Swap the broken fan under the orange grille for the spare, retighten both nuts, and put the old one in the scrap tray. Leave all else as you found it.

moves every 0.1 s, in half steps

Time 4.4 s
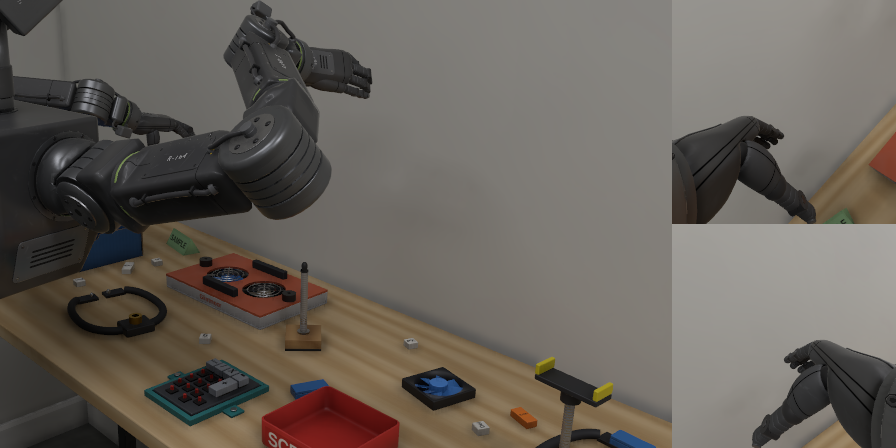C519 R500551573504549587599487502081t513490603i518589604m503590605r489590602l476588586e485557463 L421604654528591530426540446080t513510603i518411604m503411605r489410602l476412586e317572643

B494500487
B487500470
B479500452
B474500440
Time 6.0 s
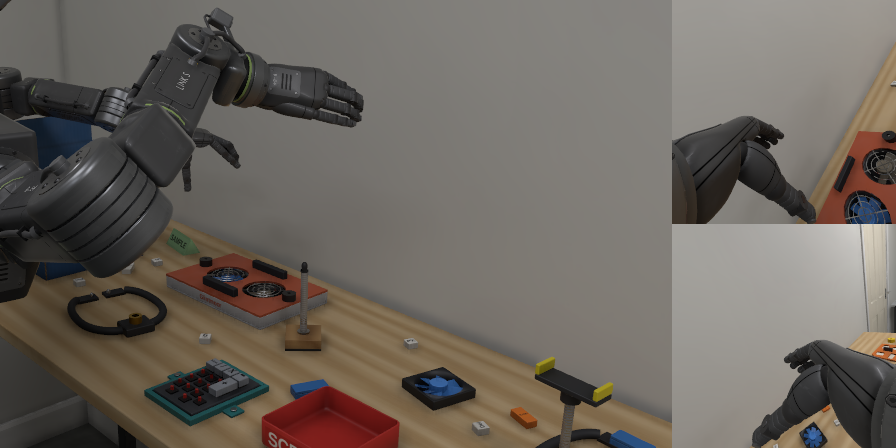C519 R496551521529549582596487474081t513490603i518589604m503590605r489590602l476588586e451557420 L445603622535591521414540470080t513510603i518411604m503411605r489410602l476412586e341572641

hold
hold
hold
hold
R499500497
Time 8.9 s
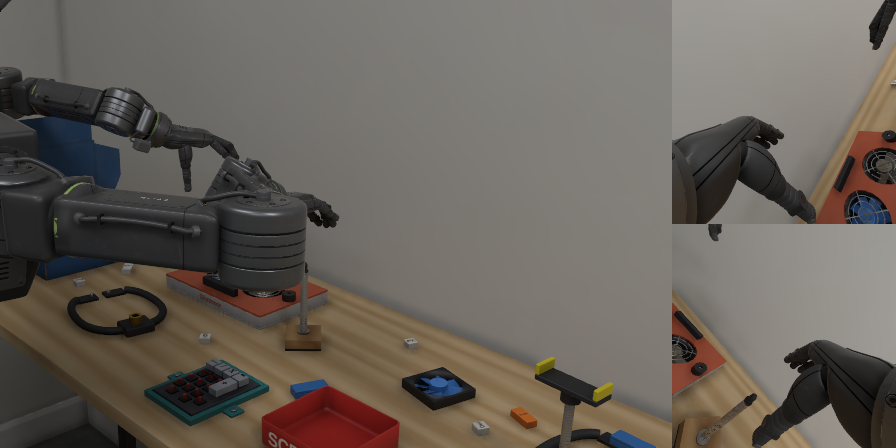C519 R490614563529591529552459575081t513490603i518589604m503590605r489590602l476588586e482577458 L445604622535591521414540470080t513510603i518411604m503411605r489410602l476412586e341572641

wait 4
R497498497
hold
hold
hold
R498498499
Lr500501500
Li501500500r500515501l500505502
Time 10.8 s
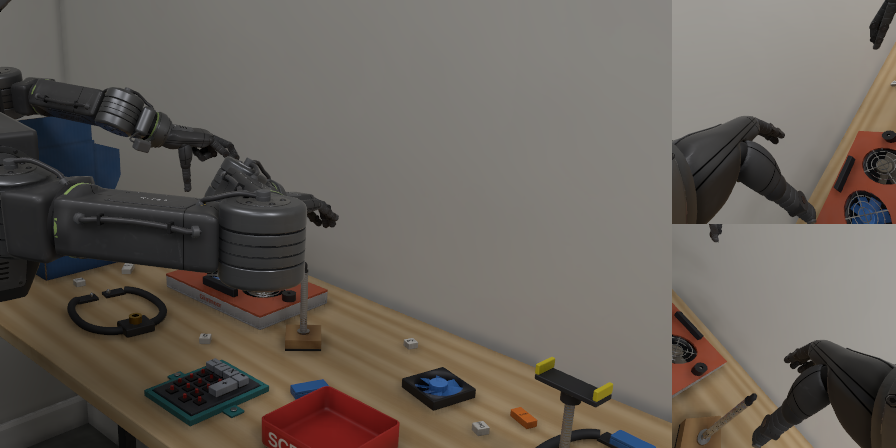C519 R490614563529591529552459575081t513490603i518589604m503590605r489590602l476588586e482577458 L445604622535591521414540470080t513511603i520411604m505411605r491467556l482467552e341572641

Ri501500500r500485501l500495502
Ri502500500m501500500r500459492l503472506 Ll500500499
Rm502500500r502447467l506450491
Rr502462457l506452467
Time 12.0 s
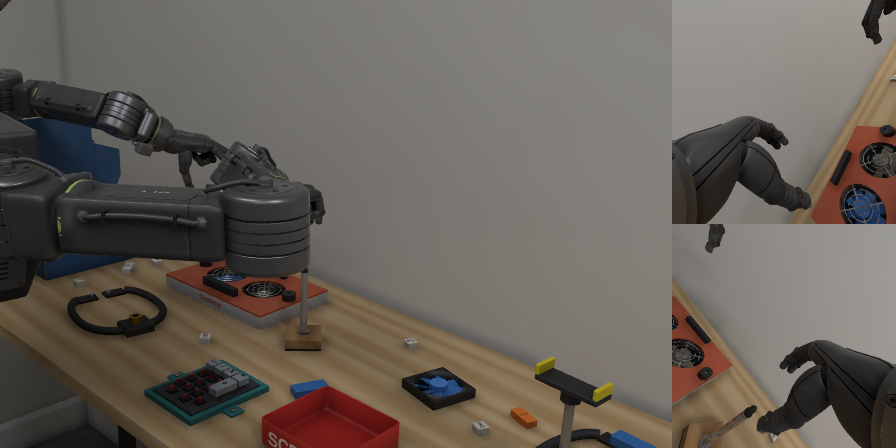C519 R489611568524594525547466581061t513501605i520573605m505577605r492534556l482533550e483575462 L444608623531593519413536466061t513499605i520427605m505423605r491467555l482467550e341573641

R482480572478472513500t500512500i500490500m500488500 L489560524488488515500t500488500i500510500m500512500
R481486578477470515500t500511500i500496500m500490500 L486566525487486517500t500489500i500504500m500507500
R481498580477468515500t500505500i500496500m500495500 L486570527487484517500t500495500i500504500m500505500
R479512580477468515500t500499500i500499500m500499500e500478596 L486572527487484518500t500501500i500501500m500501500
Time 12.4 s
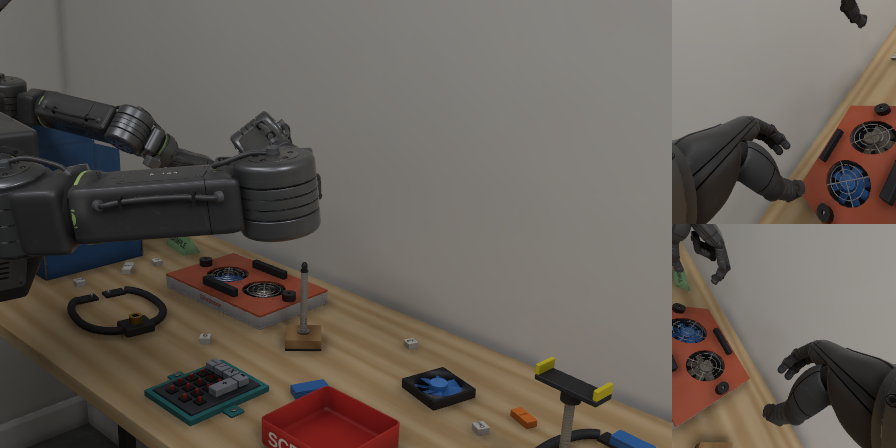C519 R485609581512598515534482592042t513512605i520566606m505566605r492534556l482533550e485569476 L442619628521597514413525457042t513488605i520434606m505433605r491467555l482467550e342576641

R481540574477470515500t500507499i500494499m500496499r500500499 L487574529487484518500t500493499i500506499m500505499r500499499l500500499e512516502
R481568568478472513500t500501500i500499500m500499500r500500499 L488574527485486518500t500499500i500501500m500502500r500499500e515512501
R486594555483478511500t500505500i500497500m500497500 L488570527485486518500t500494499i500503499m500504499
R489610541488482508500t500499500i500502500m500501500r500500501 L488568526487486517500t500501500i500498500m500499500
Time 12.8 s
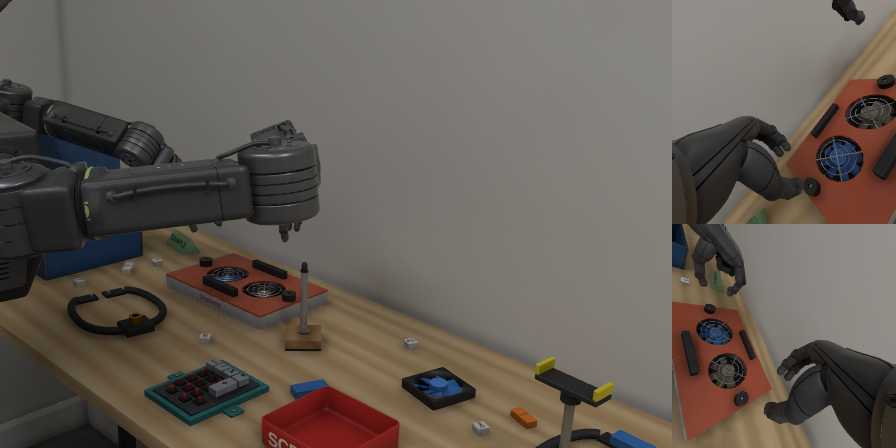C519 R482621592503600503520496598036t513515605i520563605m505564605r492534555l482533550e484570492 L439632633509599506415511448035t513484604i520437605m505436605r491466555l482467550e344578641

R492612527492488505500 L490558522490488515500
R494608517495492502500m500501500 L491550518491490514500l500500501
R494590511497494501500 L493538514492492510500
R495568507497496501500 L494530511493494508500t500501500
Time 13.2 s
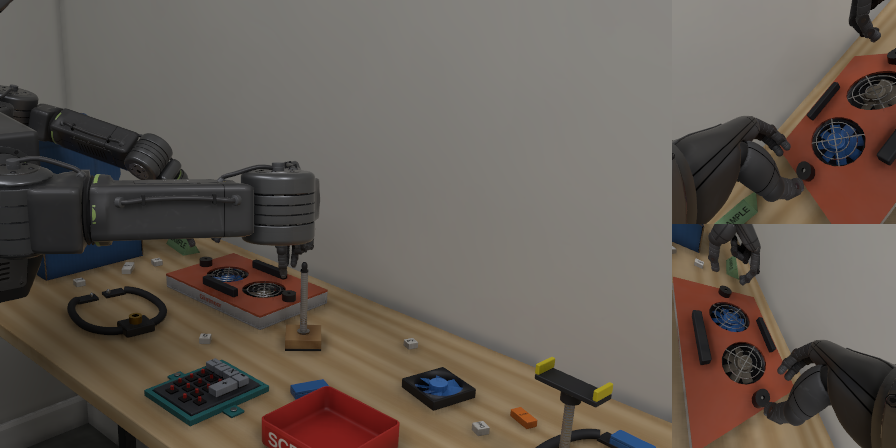C519 R481639596500600500514500599038t513514604i520565605m505565605r492534556l482533550e483580498 L438641636502600501418502442038t513486604i520435605m505435605r491466555l482467550e345581641

R497540503 L494518504496496505500
hold
hold
hold
hold
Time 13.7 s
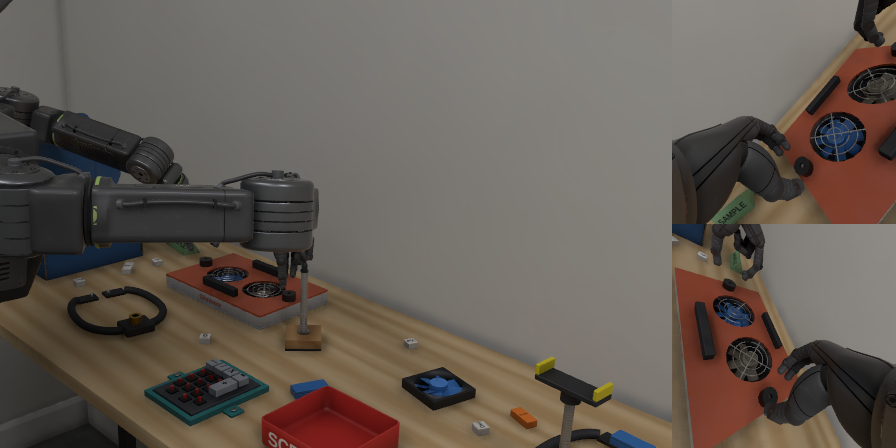C519 R481643596500600499514501599038t513514604i520565605m505565605r492534556l482533550e483583500 L437643636500600500419500441038t513486604i520435605m505435605r491466555l482467550e346582641

hold
L501498498
hold
L501498498
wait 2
R505516498t500501500e498504506 L505516498t500499500
R509532499t500509499i500496500m500496499r500500499e496514509 L507532498t501490499i500504500m500504500r500500499l501500499
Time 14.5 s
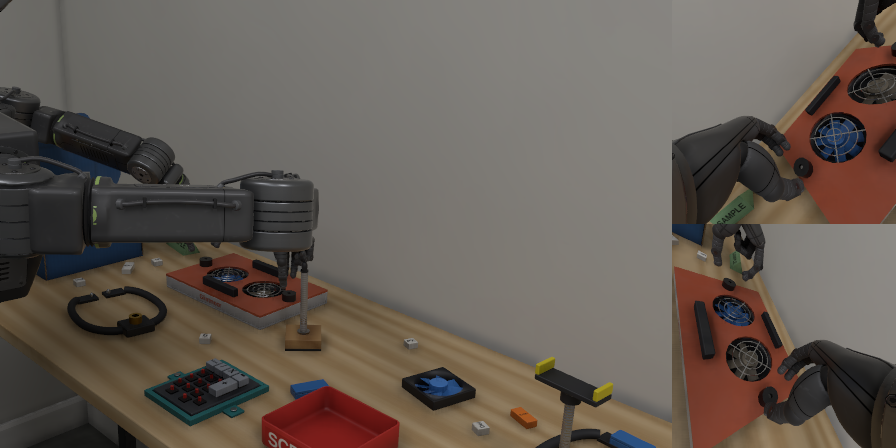C519 R481644596500600499514501599038t513515604i520565605m505565605r492534556l482533550e483583500 L438644636500600500419500441038t513486604i520435605m505435605r491466555l482467550e346582641

R509542499t500502500i500498500m500498500e496520511 L507544498t500498500i500502500m500502500r500501500l501500500
R505540498t500507499i500497500m500496500e496520509 L504540501t500492499i500504500m500504500l500500499
R501526498t500497500i501500500m500500501 L501526498t499503500i501500500m500501500l500501500
Ll500501500
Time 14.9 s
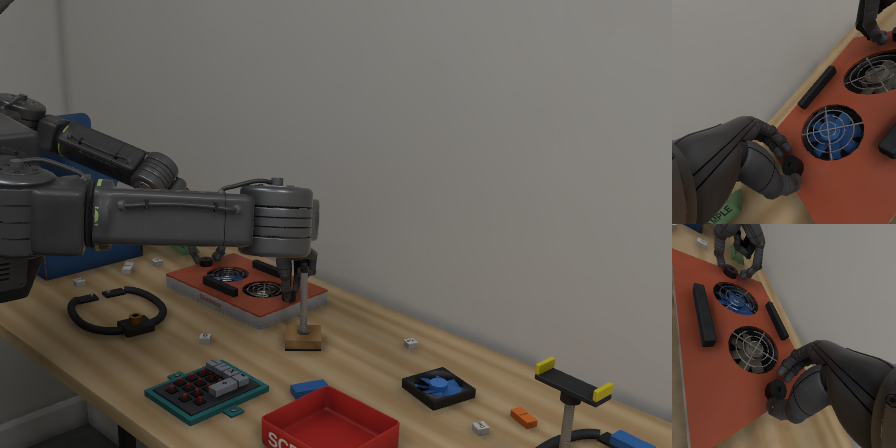C519 R483650596500600499514501599031t513518604i520562605m505562605r492534555l482533550e482586501 L439650637500600500419500441030t513481604i520439605m505438605r491467555l482468550e348585640

R499502497m500501500 L499502497i500499500l501500500
hold
Ll500499500
Rt500502500i499498500m500499500 Lt500499500i500501500m500501500
R499498497502502501500t500506500i499497500m500497500 Lt501494500i500503500m500502500
R499498497502508501500t500501500i500499500m500499500 L499498497500506500500t500499500i500501500m500501500
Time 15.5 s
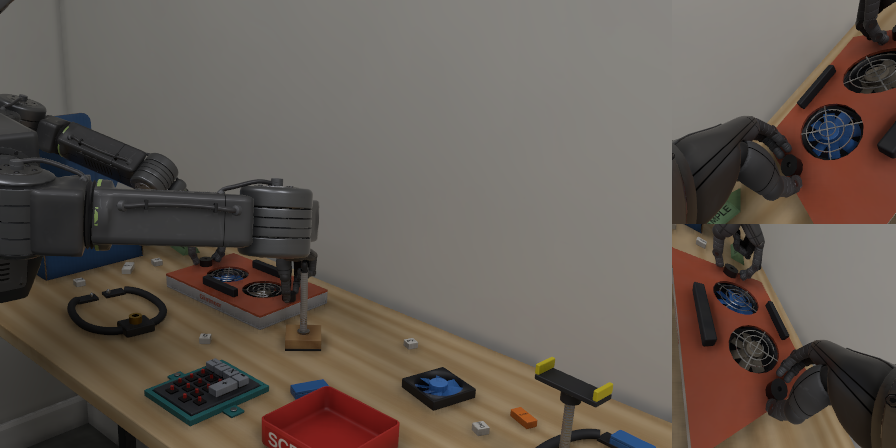C519 R483650596500600500514500599029t513519604i520560605m505561605r492534555l482533550e482586501 L439650637500600500419500441029t513481604i520440605m505439605r491467555l482467550e349585640

R499498497502530501500t500506499i500497499m500496499 L499498497500528500500t501492499i500504499m500504499r500499499
R499498497500554500500t500498500i500501500m500501500 L499498497500556500500t500502500i500499500m500499500r500499500e482486502
R498500499500580500500m500501500 L499500497500584500500
R498498499501596498500t500497501 L498500499500600500500i500498501m500498501
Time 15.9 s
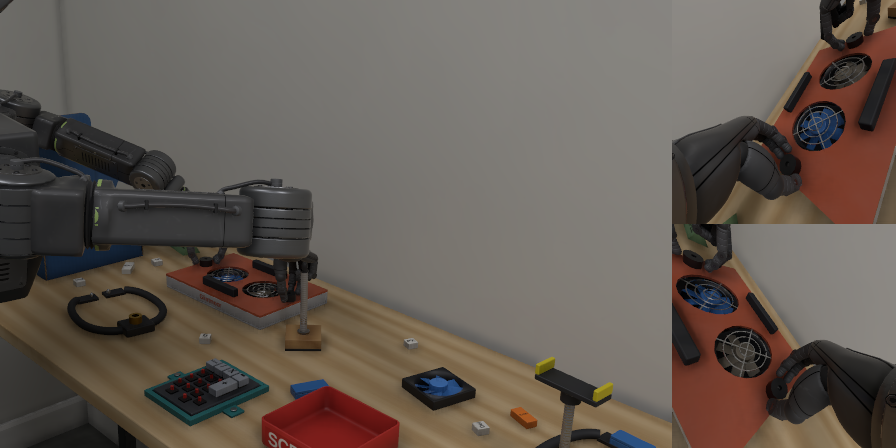C519 R483650596499600500545501589030t513518604i520561605m505561605r492534555l482533550e482586502 L439651636499600500404499472029t513481604i520439605m505439605r491466555l482467550e346584641

R498498499501606498500 L499498502501608498500t500502501
R498498499501608498500e475504567 L501496503501610498500
R498498499500608500500t500501500e468478586 L501496503501610498500
R498500499498608499500e458450595 L501496498499614497500t500499500
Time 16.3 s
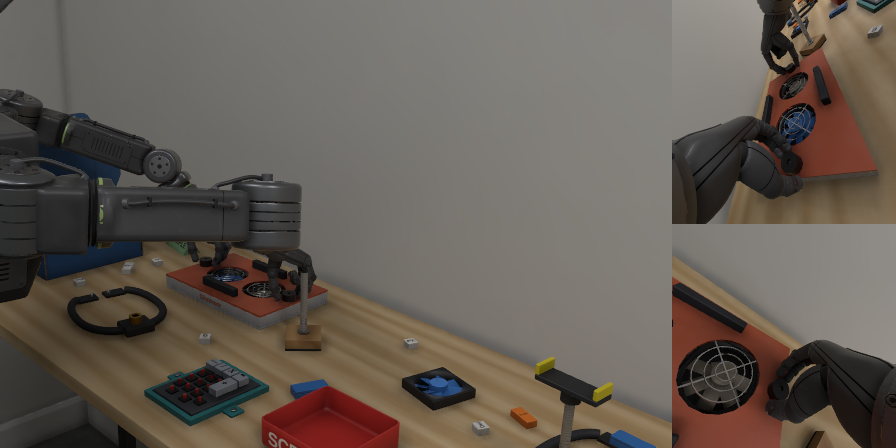C519 R483651596499600500589501545031t512517605i520561605m505561605r492534555l482533550e479587511 L439651637498600501406498534031t513483605i520439606m505439605r491466555l482467550e347583641

R499498497498610499500e447440606 L501496496497616497500
R499496497499606497500e433432610 L502494494497612497500e580532487
R500496496499578497500e443448583 L500498494499582497500
R501494496499544497500 L500496494501546498500
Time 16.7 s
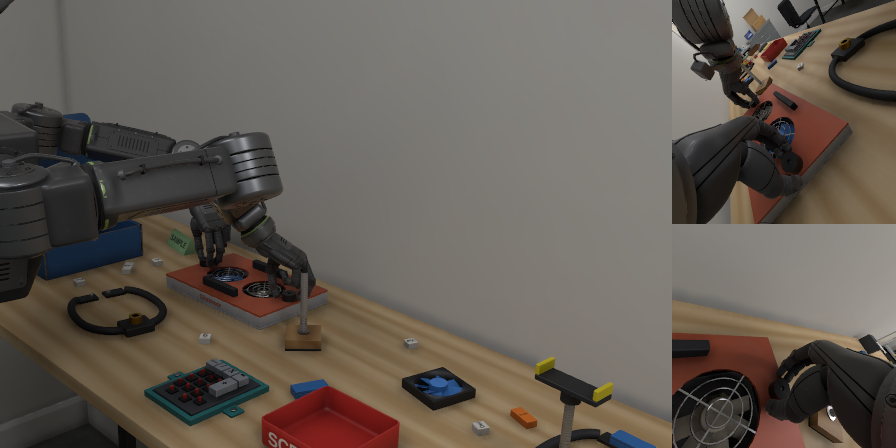C519 R483651596500600500600500492031t512518605i520561605m505561605r492534555l482533550e470577527 L439650637500600500441500581030t513482605i520439606m505439605r491466555l482467550e357589639

hold
L500496496
R499498497
Rt500502500i500498500m500498500 Lt500497500i500503500m500502500
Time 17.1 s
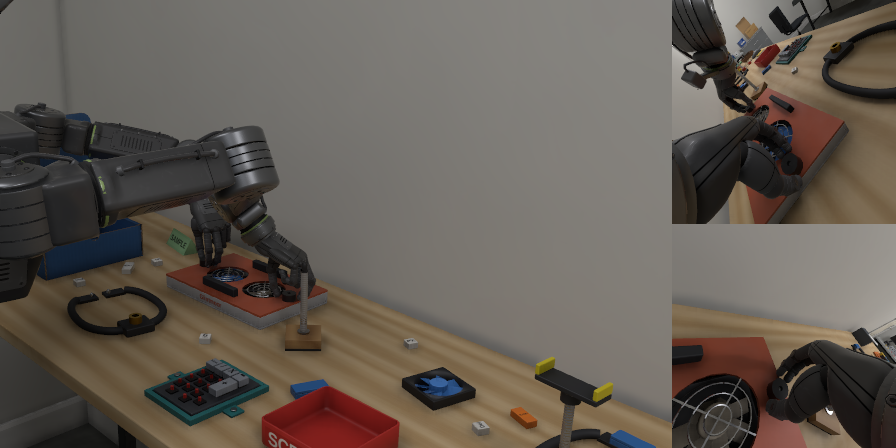C519 R483650596500600500599500488031t512518605i520561605m505561605r492534555l482533550e468575530 L439650637500600500444500583030t513482605i520439606m505439605r491466555l482467550e359589639

R498500499500498500500t500505500i500496500m500496500 L499500497500498500500t500495500i500506500m500505500
R497502497500496500500i500496500m500496500e497494503 L498502495500496500500t500495500i500506500m500505500
Rt500505500i500496500m500496500e494486504 L496502492500494500500t500495500i500506500m500505500
R500500496500494500500t500502500i500496500m500496500 Lt499500500i500501500m500505500
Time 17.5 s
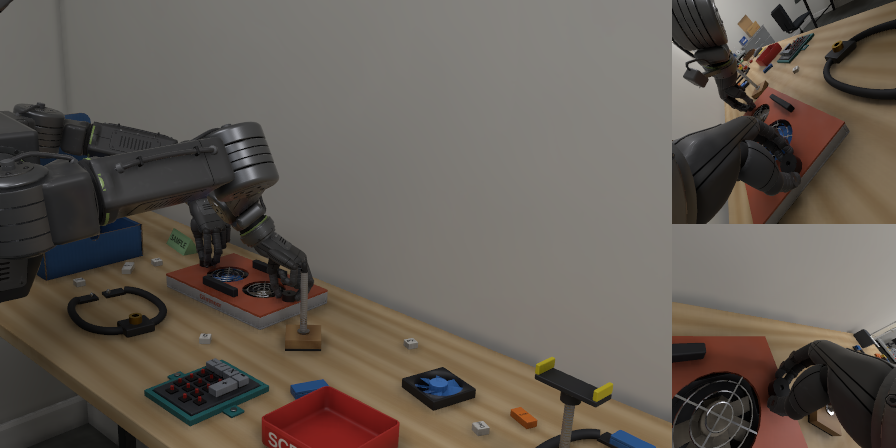C519 R482651596500600500599500490022t513522605i520557605m505557605r492534555l482533550e467574530 L439651636500600500442500581021t512478605i520445606m505445605r491466555l482467550e358589639

Rt500499500i500496500m500501500 L498500495500496500500m500505500
R499498497499494502500t500504499i500499500m500499500 L499500497500494500500t502493498i499505499m500502499
R499498497500488500500t501512497i499497499m500495498r500500499l500500499 L499498497500488500500t503484496i499509498m500505498r500500498l500500498
R499498497500480500500t501515496i499495499m500493498r500500497l501500498 L499498497500480500500t503481494i499510497m500507496l501500498
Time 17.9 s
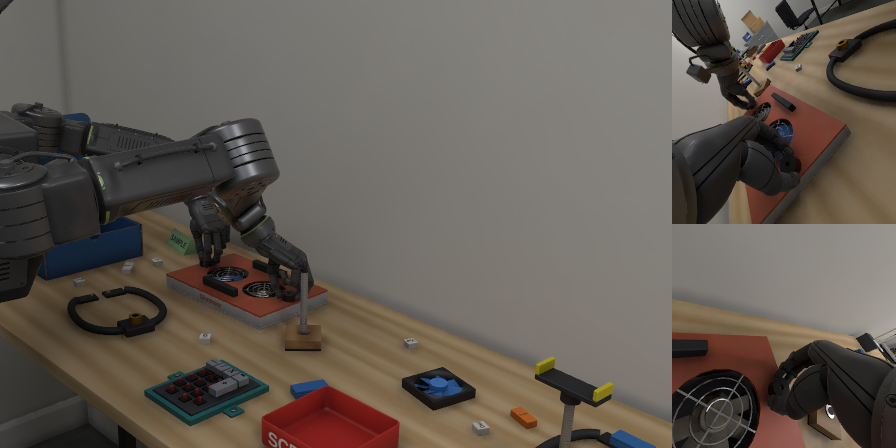C519 R482651596500600499600500495020t513524604i520556605m505557605r492534555l482533549e468573530 L439651636500600500438500579019t512477604i520446606m505446605r491466554l482467549e357589639

R500498496500468500500i499494498 L499498497500470500500t502485496i499508497m500506497r500500498
R500498496500458500500t501513496i499493498m500493498l501500498 L499498497500458500500r500500498l501500498
R499498497502450501500r500500498l500500498 L499498497500444500500t503485496r500500498
R499498497502442501500t500514496r500500498l500500498e529502457 L499498497500432500500r500500498l500500498e464476506
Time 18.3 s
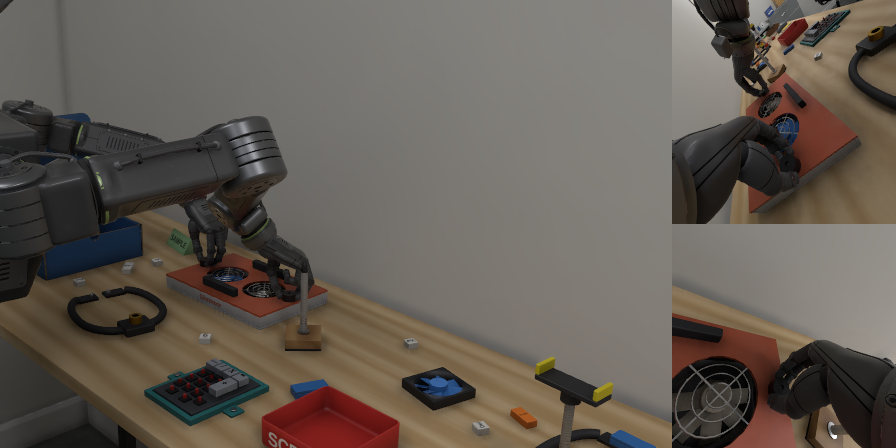C519 R482651596500600500598500519019t514524604i520555605m505556605r492534552l482533547e471571526 L439651636500600500420500560018t511477604i520446605m505445605r492466552l482467547e352588640

R501498498502432501500r500500498l500500498e538518444 L499498497502418501500t504484495m500507497r500500498l500500498
R501498498500424500500 L499498497502406501500t504483495i498509498m500508497r500500498
R501498498500420500500m500493497r500500498l500501498 L498498495500398500500t504481494i498511497m499509497r500500498l500499498
R501498498500418500500t500517495i499492498m500492497 L498500495499396497500r500500498
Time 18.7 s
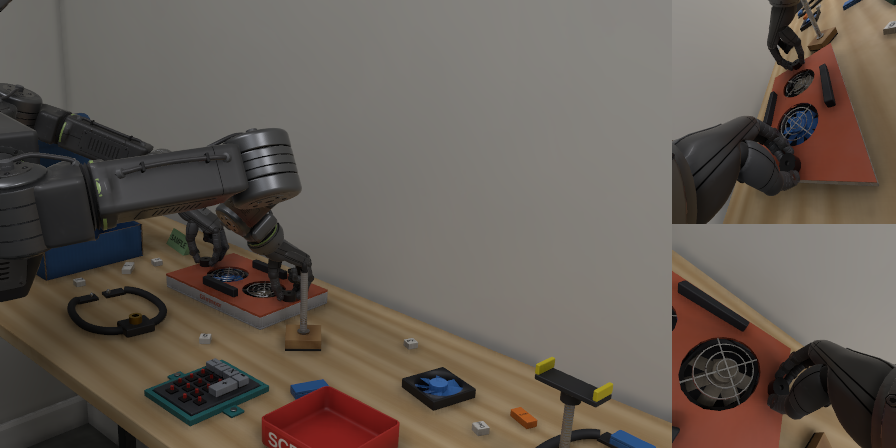C519 R482651596500600499584500555019t513524604i520555605m505555605r492533550l482533545e476573516 L439651636498600501402498518018t512476604i520445606m505445605r492466550l482466545e347581641

R501498498502416501500t500519494r500501498e518500468 L500500496499394497500r500499498l500499498e494518500
R499498497502410501500m500492497l500501499 L500498496501386498500m500510496
R499500497501406503500t500520493 L501498498501378498500
R499498497501404503500r500501499l500501499e512506473 L501498498501376498500e555522495
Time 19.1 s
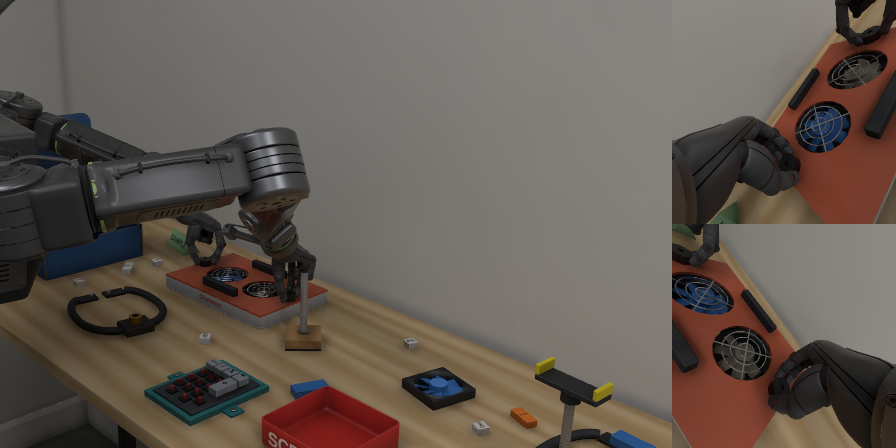C519 R482651596500600499539501592019t513524604i520554605m505556605r492534548l482535543e480571509 L438651636499600499415499447018t512476604i520446606m505445605r492465548l482465543e347584641

R501498498502406501500 L501498498501378498500r500499499e578508491
R501498498503406499500 L501500498502380501500e599486486
R501498498503406499500 L502500494501380503500e626446477
R500498500502402501500t501519494r499501499 L501500496501378503500e649398456
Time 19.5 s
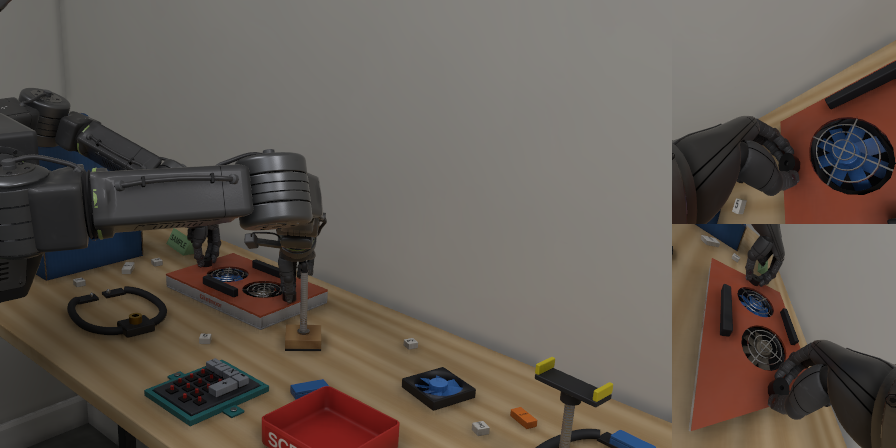C519 R483651596501600499486501599019t513524604i520554605m505555605r492535547l482535543e482577505 L439651636501600499470499405018t511476604i520446606m505445605r492465547l482465543e361582639

R500498500501402503500 L499500497503376503500e654382436
R496498499503424503500 L497496501504404501500e619412440
R494498498501456503500 L497496501504444501500
hold
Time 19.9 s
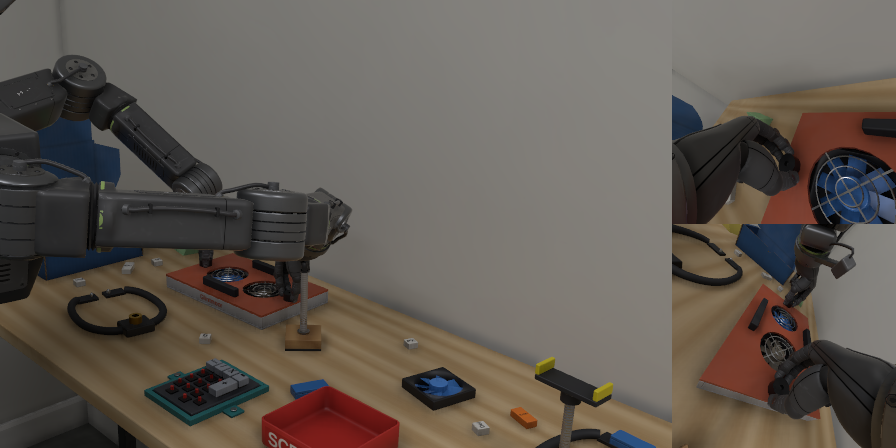C519 R483651596499600500448499586019t513524604i520554605m505555605r491536547l482535543e480588507 L439651636501600500519500402018t512476604i520446606m505445605r492465547l482465543e381566630

hold
L498498499499498502500
hold
hold
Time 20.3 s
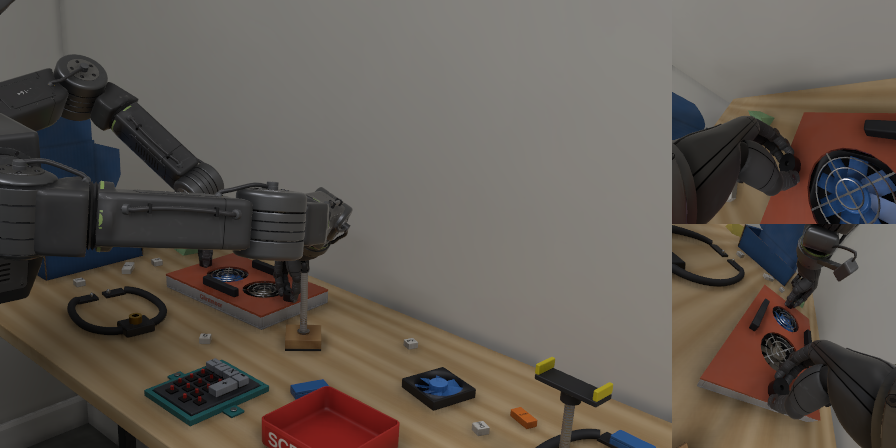C519 R483651596499600500448500585019t513524605i520554605m505555605r491536547l482535543e480589507 L439651636500600500520500402018t512476604i520446606m505446605r492465547l482465543e381566630

R498498499t500517495i499493498m500493498 L500498496500502500500t504484495i498510497m500508497e508496495
R500498500501502498500t500507498i500497499m500497499 L500498496500504500500t502493498i499504499m500503499e509490493
R500498500501506498500t500499500i500501500m500501500 L500498496500506500500t500501500i500499500m500499500e509488493
R500498500499512497500t500499500 L500498496499512502500e507488494
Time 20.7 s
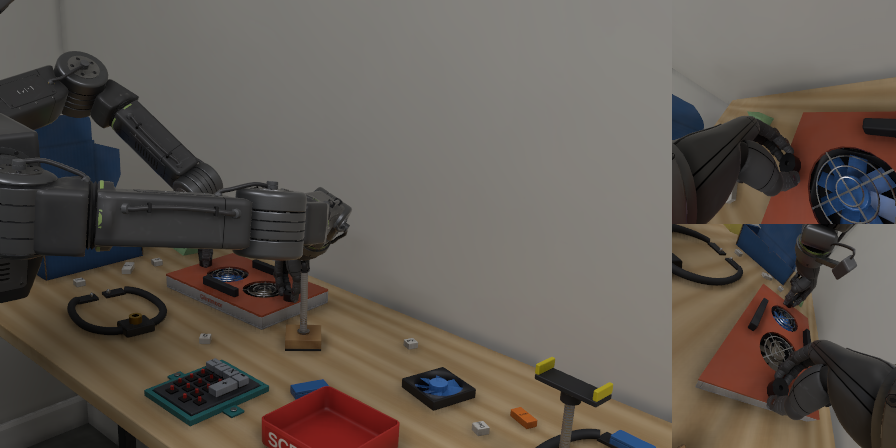C519 R483651596500600500449500586021t513522605i520555605m505555605r491536547l482535543e480588507 L439650636500600500519500402020t512477604i521445606m504444605r492465547l482465543e382565629

R498498499498530499500t500499500i500502500m500502500 L500500496499530502500t500502500i500499500m500499500
R498500499498552499500t500499500i500502500m500503500 L499500497500552500500t500502500i500499500m500499500
R499500497500574500500t499496500i500505500m500505500 L499500497500580500500t500505500i500496500m500496500e445498528
R497500497500586500500m500503500r500500501l500500502 L497498497500602500500i499495499m501495499r500501504l501502502e410522545
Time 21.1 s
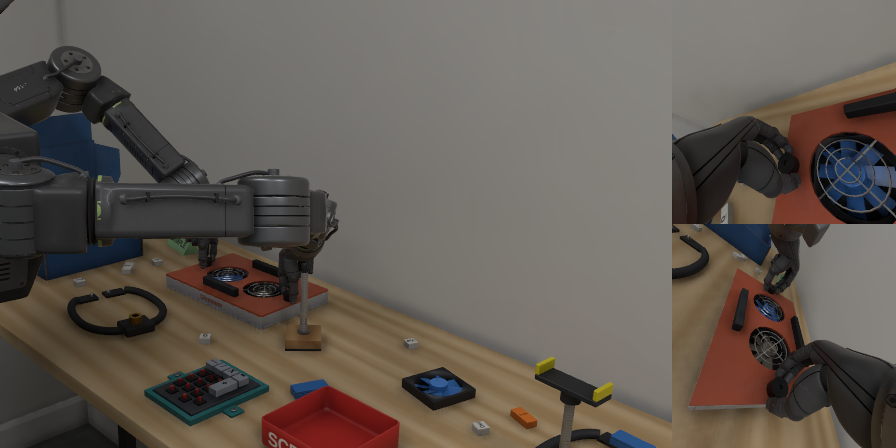C519 R483651596501600499479501598028t513519605i520559605m505560605r491536547l482535543e481584505 L439651636499600500485500401027t512480604i521441606m504441605r492465547l482465543e378563631

R497498497500592500500i500503500r500498505l500498504e496422509 L497498497500614500500i499497499m501495499r500501503l500501504e389550552
R494498498500590500500t500499500r500499504l501497504e496456511 L496498499499616497500m501499500r500501506e377562548
R494498498502592501500r500499506l501498504 L497498503499616497500l500500502e384558536
R498498499503598499500t500501500l500500503 L497498503501622498500r500501504l500500501e397540523
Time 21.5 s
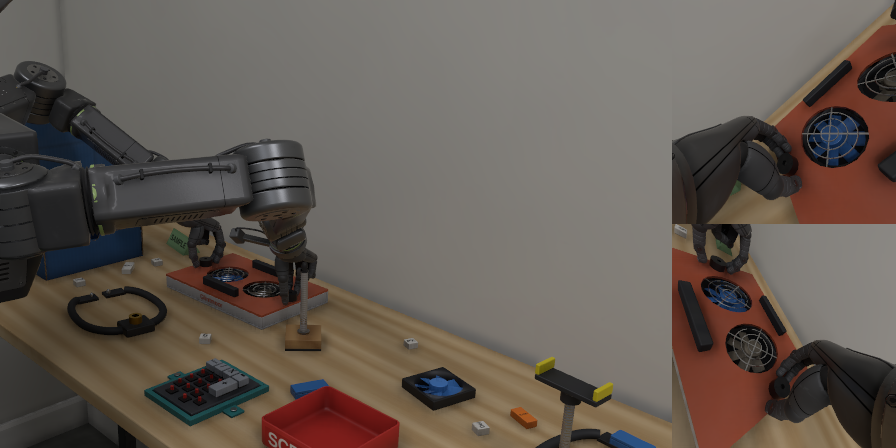C519 R483651596500600498531502595031t513517605i520560605m505560605r491534552l482533548e481574506 L439651635499600499426499432031t512482604i520439605m506438605r492466553l482467547e359571639

R502498501503602499500r500500504 L497498501500626500500m500501500r500500502l500500501e425524512
R502496501503594499500r500500502l500500502 L498498499499616497500l500500502
R500498500503582499500 L500498500499600497500r500500501
R500498500501572498500 L501496503500588496500l501500502e496502500
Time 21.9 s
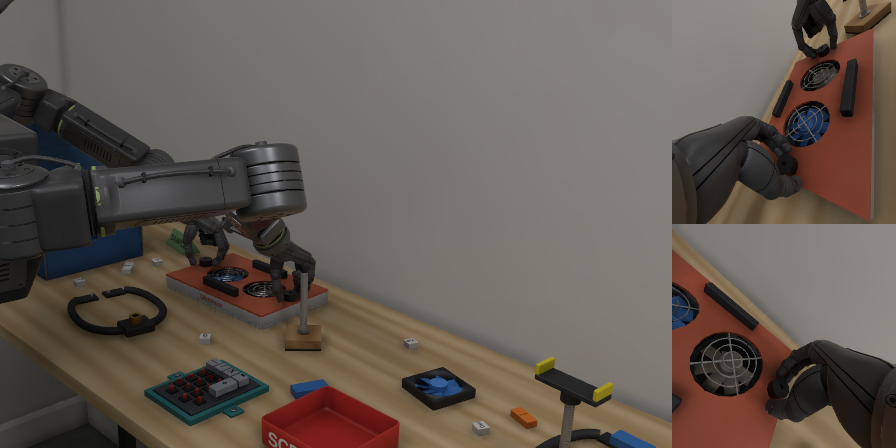C519 R483651596500600500575500566030t513518605i520561605m505560605r491534555l482533550e479576511 L438651635498600500400498493030t512482604i520439605m505439605r492466555l482467549e350572640

R499500497500574500500 L504496501501590498500e494550504
R499500497500578500500e473508556 L502498501501596498500
R499500497500584500500e465504564 L498498499498606499500e518584498
R498498499498592499500e449486579 L499498497496618499500
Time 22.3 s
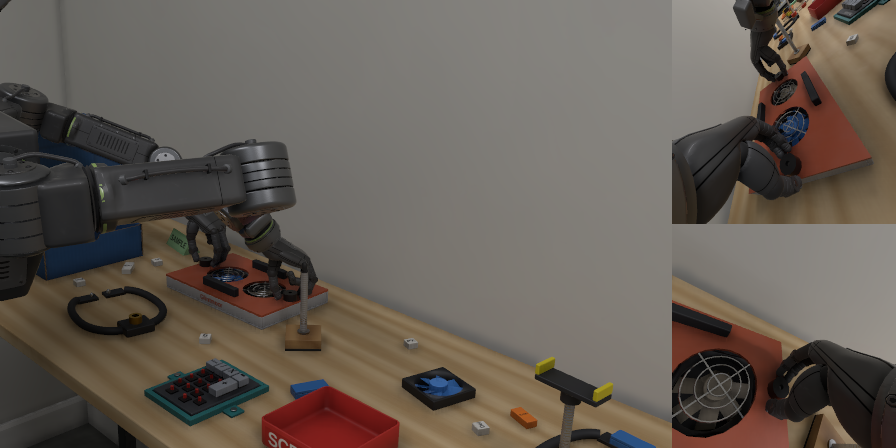C519 R483651596499600500597500525030t513518605i520561605m505560605r491534555l482533550e475577519 L439651636498600501412498547030t512482604i520439605m505439605r492466556l482467550e350580641

R499498497498594499500e441480585 L500498496496620499500
R499496497499568497500 L500496494497590497500
R499496497501536498500
L500498496501516498500
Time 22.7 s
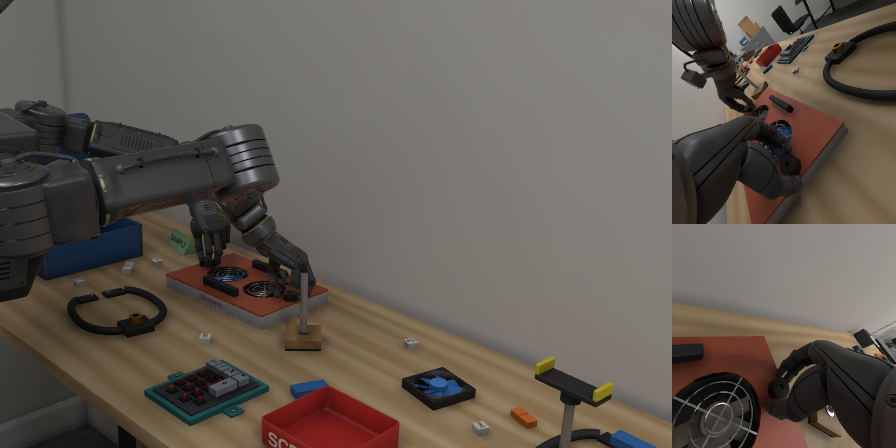C519 R483651596500600500599500489030t512518605i520561605m505560605r491534555l482533550e468575530 L439651636500600499443500582030t512482604i520439605m505439605r492466556l482467550e359587639

R500498496500502500500 L500496496
hold
hold
R500500500500498500500t500505500i500497500m500497500e493492506 L498500499502498501500t501497500i500502500m500503500
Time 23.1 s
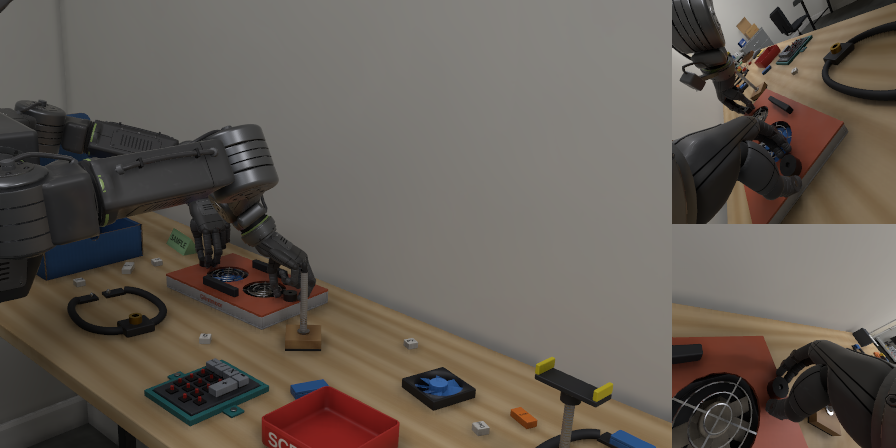C519 R483651596500600500599500488030t512518605i520561605m505560605r491534555l482533550e467575530 L439650636500600500444500583030t512482604i520439605m505439605r492466556l482467550e359587639

R500500500500496500500t500506500i500495500m500495500e493490506 L498500499502496501500t501495500i500504500m500504500
Rt500506500i500495500m500495500e494490504 L496498499m500504500
R501498498500494500500t500506500i500495500m500495500 L496498499500494500500t500496500i500504500m500504500
R501498498500494500500t500500499i500497500m500500499 L499498497500492500500t500496500i500504500m500504500
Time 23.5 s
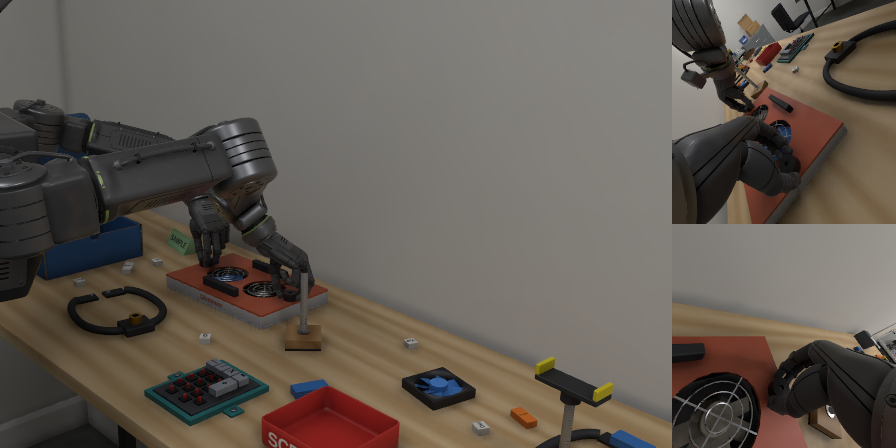C519 R483651597500600500600500491022t512522605i520556606m505556606r491534555l482533550e467573531 L438651636500600500441500581022t513478604i520444605m505443605r492466556l482467550e358587639

R499498497500488500500t501507498m500497499 L499498497500488500500t500501500i500504500m500499500
R499498497500472500500t501514496i499496499m500495498r500500498l501500498 L499498497500474500500t500499500i500499500m500501500
R499498497502452501500t502518495i499493498m500492498 L499498497500452500500t501493498i500501499m500503498r500500499
R499498497502428501500m500492497r500500497e538496450 L498498499502418501500t501487497i499503499m500506498r500500497l500500498e450474509
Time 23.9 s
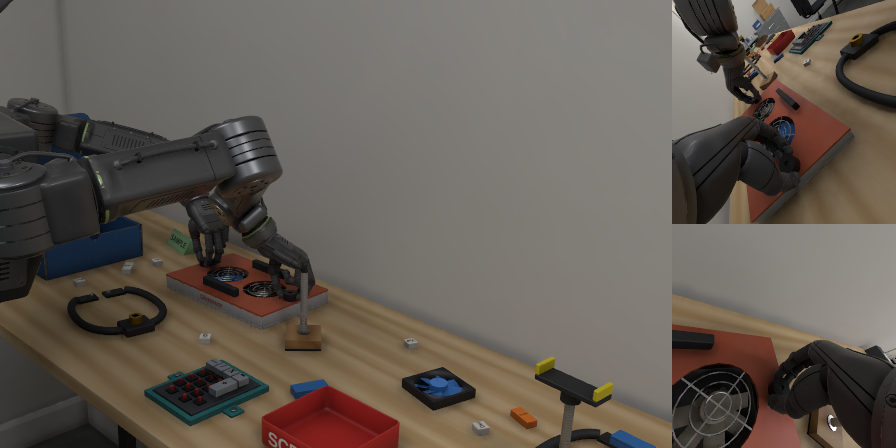C519 R483651597500600500600500510019t513524605i520555605m505556605r491534554l482533548e469572528 L438651636499600500427499569020t512477604i520444605m506444605r492466555l482467550e355587640

R501498498502410501500t501517495i499493498l501500498e547506430 L500498500502392501500t501489497i499505499
R501498498500406500500r500500498 L499498497501384498500i499506499m499507498
R501498496500410500500r500500498l501500498 L500498496499388497500t501489497i499507498r500500498l500500498
R501498498500414500500r500500498l500500498 L498498493499394497500t501488497i499508498m499508498r500500498
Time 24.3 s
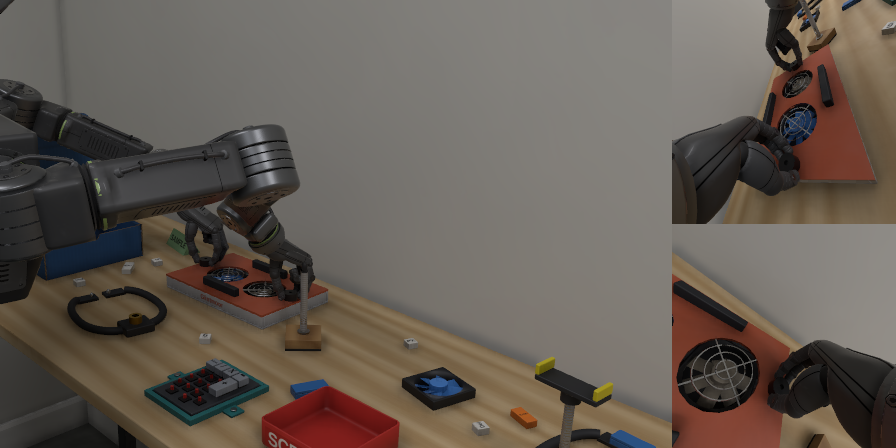C519 R483651596500600499584500554019t513524605i520555605m505556605r492534552l483533547e476572517 L438651636499600501402498518019t513476604i520444605m505444605r492466553l482467547e347579641

R501498498502408501500 L500500496498384499500t501487496m500508497r500500498l500500498
R499498497501400503500r500500498l500500498 L501498498501372498500r500500498l500500498e510550497
R500498496501398503500e516498463 L501498498501368496500m500509497r500500498
R499498497502402501500e512512473 L500498500503372497500e556540493
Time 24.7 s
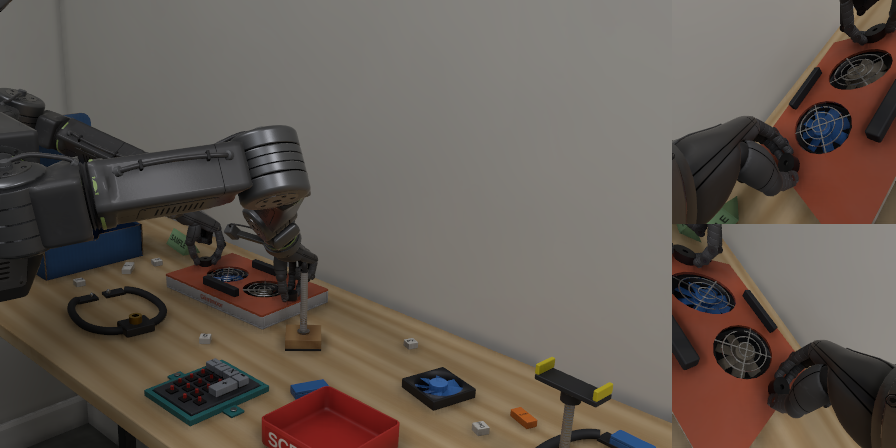C519 R483651596500600499536502593019t513524605i520555605m505556605r492534549l482533544e480571509 L438651636499600499418499443018t511476604i520445605m505444605r492467550l482467545e348583641

R501498498502406501500t499516495r500501498l500501499 L500498500503378499500t503487496r500499498l500499498e578508491
R500498500503408499500e512578474 L500498500502382501500e602478485
R502498501503406499500 L500500496501382503500
R501498498502400501500 L500500496501374503500e651396450
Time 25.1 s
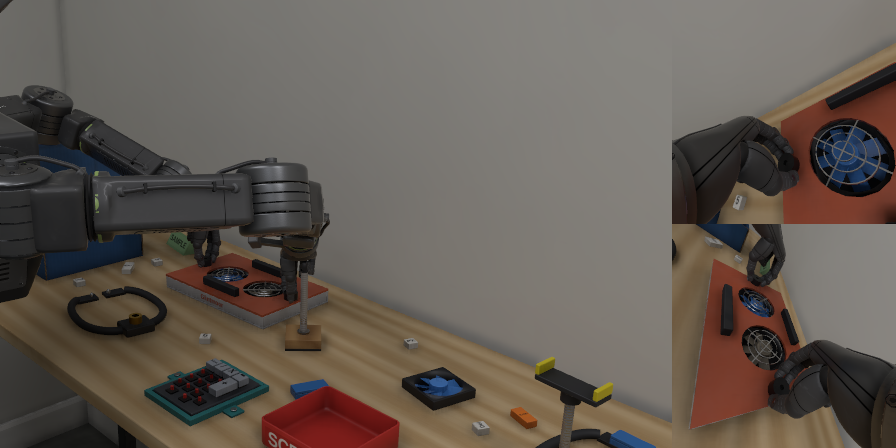C519 R483651597501600499483501598019t513524605i520555605m505556605r492535548l482534543e482580505 L439651636500600499473499404018t512475604i520445605m505444605r492466548l482466543e362581638

R499498497502404501500 L498498499501378503500r499499499l500499499e651384433
R497498497503430503500 L497496501504412501500
R494498498
L496496500
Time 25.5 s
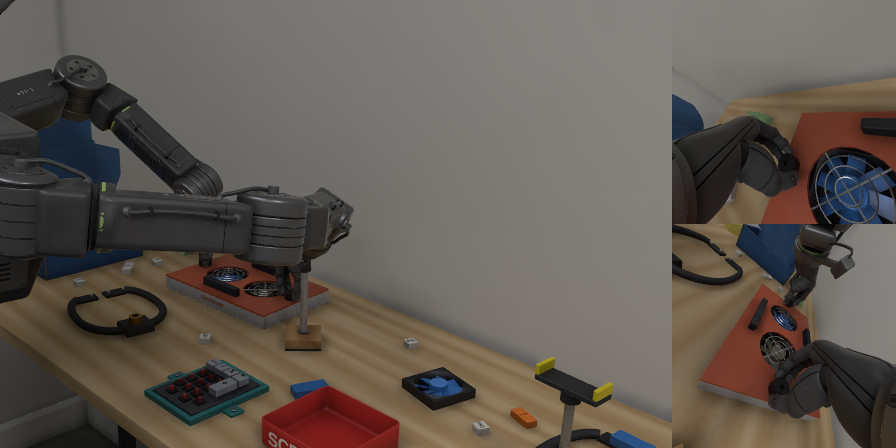C519 R483651596499600500448499585019t512524605i520555605m505556605r492535548l482534543e480590508 L439651636501600500520500402018t512476604i520445605m505444605r491465547l482465542e381567630

hold
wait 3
L497498497
hold
hold
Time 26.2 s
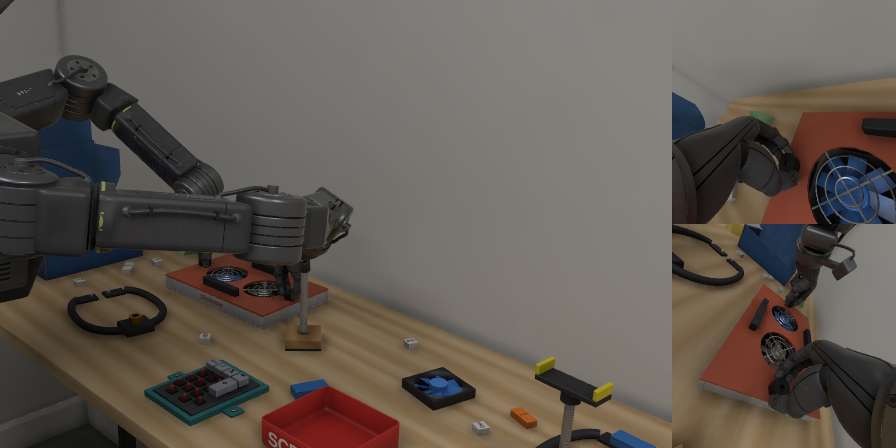C519 R483651596499600500447500585019t512524605i520555605m505556605r492535548l482534543e479590508 L439651636500600500520500402018t512476604i520445605m505444605r491465547l482465542e381566630

R498498499501502498500t501511497i499496499m500495499r500501500l500501500 L495498496t502491498i499505499m500505498r500499500e507490494
R500498500499504497500t500503500i500499500m500499500r500501500l500501500 L495498496500502500500t500498500i500501500m500501500r500499500e507488494
R500498500501506498500t500499500i500501500m500501500r500499500l500499500 L495498496500506500500t500501500i500499500m500499500r500501500e507482492
R500498500500512500500t500499500i500501500m500502500r500499500l500499500 L497498497500512500500t499502500i500499500m500499500r500501500e505482493
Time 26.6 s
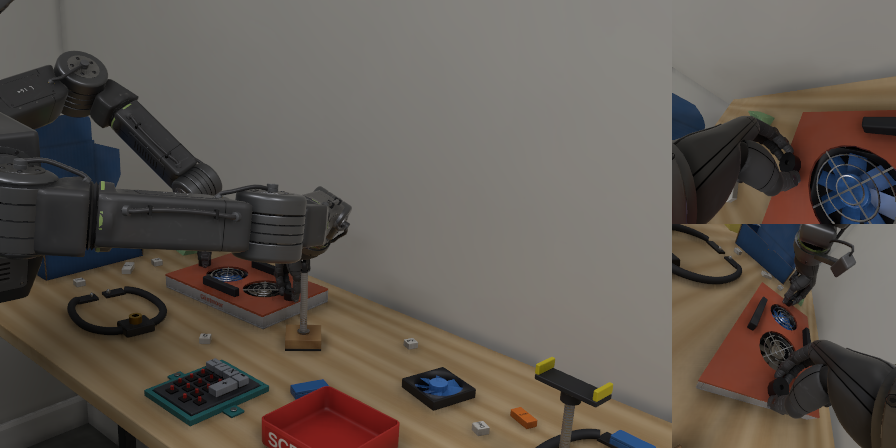C519 R483651597500600500449500586021t512523605i520556606m505557605r492535548l482534543e480589508 L438650636500600500519500402021t513477604i521444606m505443606r491464547l482465542e382564629

R500498500500530500500t500498500i500502500m500502500 L497498497499530502500t499502500i500499500m500498500
R500498500498550499500t500498500i500503500m500503500 L498498499499552502500t499503500i500498500m500498500
R498498499501572498500t500495500i500505500m500504500r500500501l501500501e511446483 L496498499500580500500t500503500i499497500m500497500e442500530
R496498499501586498500t500496500m500502500 L496498499498602499500e408526547
